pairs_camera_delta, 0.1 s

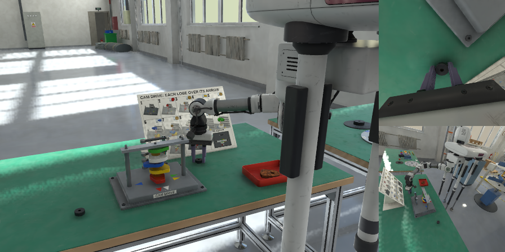R 39 139 1357, 1 95 30, -98 -4 18, 30. Base. Camera 1383, -2 -95 -30

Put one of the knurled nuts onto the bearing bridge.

position x=+0 y=-13 z=-4 grip=-15 | base forward=+0 left=+0 turn_left=+0.0
